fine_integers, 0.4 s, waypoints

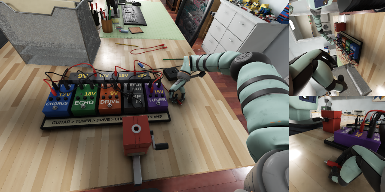R 445 -374 -3, -66 6 -75, 9 100 0, 2, tips 15 28 89, 16 47 90, 5 37 60. L 497 426 300, 73 -23 -64, 29 96 -1, 20, tips 13 -17 91, 14 -62 92, 5 -37 62. Base. Head -24 38. Camera 190 -35 482, 55 -33 -77, -40 -91 10
44522,-37430,-277,-1035,-24111,-394,171,1549,2788,8945,1573,4742,9016,549,3695,5954,49750,42570,30019,3358,22499,-1657,1981,1338,-1673,9083,1366,-6157,9160,518,-3673,6241,0,0,0,-4264,6676

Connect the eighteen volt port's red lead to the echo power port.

44594,-37866,1406,-1043,-24095,-398,0,1531,3294,8784,1671,4313,8913,548,3699,5487,49776,42549,30025,3365,22501,-1644,1944,1322,-1655,9081,1363,-6162,9155,519,-3674,6252,3,-5,-4,-4262,6676
